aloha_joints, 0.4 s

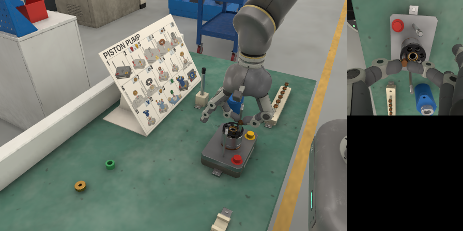R joints 74 15 40 142 -29 32 -16, 323 -192 136, 0 0 -100, 99 -14 0, 7, tips 0 -17 158, 30 95 176, 0 13 161, -30 95 176. Torso joints 840. Base. Camera 270 418 609, 30 -73 -61, -93 -37 -1
[1.290, 0.256, 0.698, 2.483, -0.511, 0.565, -0.283, 0.05, 0.000, -0.017, 0.158, 0.030, 0.095, 0.176, 0.000, 0.013, 0.161, -0.030, 0.095, 0.176, 0.840, 0.000, 0.000, 0.000]

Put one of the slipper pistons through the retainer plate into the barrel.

[1.291, 0.256, 0.699, 2.483, -0.511, 0.565, -0.283, 0.08, 0.000, -0.021, 0.158, 0.030, 0.095, 0.176, 0.000, 0.016, 0.161, -0.030, 0.095, 0.176, 0.840, 0.000, 0.000, 0.000]
